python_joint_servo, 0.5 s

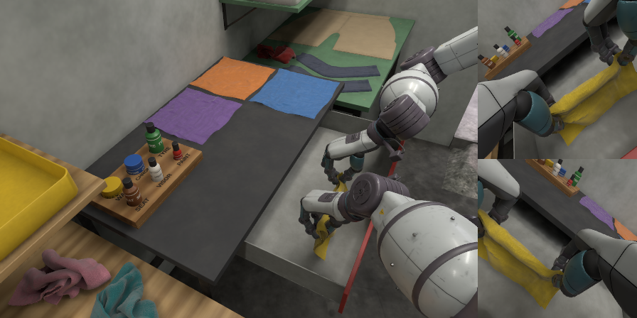R joints 65 16 -81 120 10 -100 77, 491 161 824, 0 0 -100, 99 15 0, 0, tips 21 52 150, 30 69 153, 6 68 152. L joints 11 77 -22 133 27 -50 54, 482 343 813, 0 1 -100, -99 15 0, 0, tips 20 -45 154, 26 -63 155, 6 -59 154. Torso joints 483. Base. Camera 352 871 1560, 41 -61 -68, -86 -50 -7
right.servo_j([1.142, 0.279, -1.408, 2.093, 0.172, -1.743, 1.339])
right.gripper.move(0.000)
right.move_thumb(0.021, 0.052, 0.150)
right.move_index(0.030, 0.069, 0.153)
right.move_middle(0.006, 0.068, 0.152)
left.servo_j([0.189, 1.347, -0.381, 2.316, 0.463, -0.870, 0.945])
left.gripper.move(0.000)
left.move_thumb(0.020, -0.045, 0.154)
left.move_index(0.026, -0.063, 0.155)
left.move_middle(0.006, -0.059, 0.154)
torso.move(0.483)
base.move(0.000, 0.000, 0.000)

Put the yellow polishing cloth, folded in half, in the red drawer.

right.servo_j([1.142, 0.282, -1.401, 2.066, 0.173, -1.713, 1.329])
right.move_thumb(0.024, 0.066, 0.145)
right.move_index(0.029, 0.057, 0.148)
right.move_middle(0.006, 0.065, 0.151)
left.servo_j([0.225, 1.310, -0.398, 2.290, 0.476, -0.881, 0.905])
left.move_thumb(0.025, -0.073, 0.144)
left.move_index(0.028, -0.045, 0.147)
left.move_middle(0.007, -0.053, 0.151)
